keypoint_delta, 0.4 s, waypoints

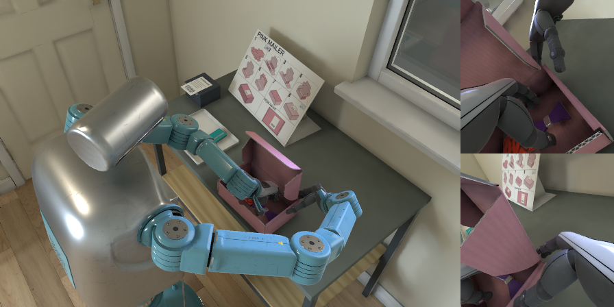R 205 1093 778, -78 62 9, 37 35 86, 89, tips 15 -5 124, 21 98 126, 4 99 125. L 116 1126 789, 0 100 0, -72 0 -69, 62, tips 15 -8 125, 21 -85 125, 4 -85 125. Base. Camera 1173, 0 74 67, 100 0 0

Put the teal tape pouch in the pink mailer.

Rt500501501i500503499m500500500 L461446498499499501499500501t500500500i500500500m500500500 B500500500
